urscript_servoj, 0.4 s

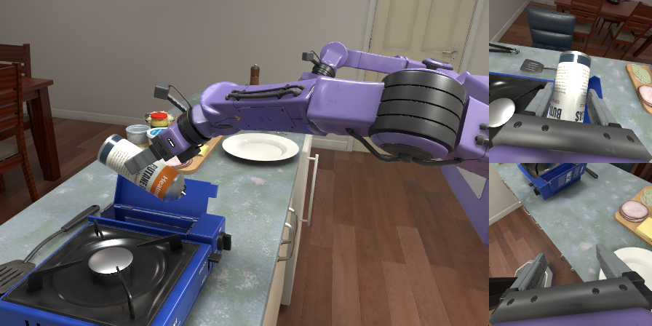R joints 133 88 57 113 100 72 -59, 497 -300 209, 38 59 -72, 86 -52 3, 94. L joints 115 24 55 73 61 43 51, 768 148 208, 80 -6 -59, -8 -100 0, 64. Torso joints 782. Camera 432 823 522, 17 -90 -39, -98 -21 5
servoj([2.3156, 1.5391, 0.9927, 1.9772, 1.7451, 1.2577, -1.0346]) # right
rq_move(0) # right
servoj([2.0125, 0.4162, 0.9583, 1.2702, 1.0691, 0.7546, 0.8932]) # left
rq_move(81) # left
set_torso([0.782])

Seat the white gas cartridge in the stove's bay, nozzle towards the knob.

servoj([2.3165, 1.5416, 0.9933, 1.9800, 1.7430, 1.2590, -1.0338]) # right
servoj([1.9052, 0.4403, 0.9273, 1.3326, 0.7125, 0.6700, 1.2475]) # left
rq_move(108) # left
